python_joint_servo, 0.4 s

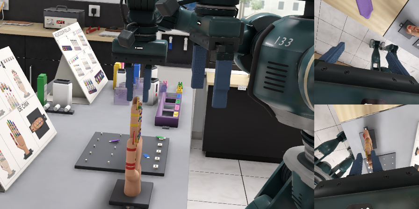R joints 103 -1 -83 71 101 -100 0, 448 76 252, 0 0 -100, 96 -28 0, 23. L joints -15 125 33 104 126 -94 30, 379 340 332, 0 0 -100, 0 -100 0, 110. Torso joints 354. Base. Camera 619 1072 512, -20 -94 -27, -98 19 7
right.servo_j([1.805, -0.022, -1.455, 1.246, 1.764, -1.752, 0.009])
right.gripper.move(0.023)
left.servo_j([-0.259, 2.178, 0.579, 1.819, 2.203, -1.647, 0.532])
left.gripper.move(0.110)
torso.move(0.354)
base.move(0.000, 0.000, 0.000)

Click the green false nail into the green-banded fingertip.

right.servo_j([1.797, 0.221, -1.413, 1.542, 1.794, -1.779, 0.063])
left.servo_j([-0.258, 2.178, 0.579, 1.819, 2.203, -1.648, 0.532])
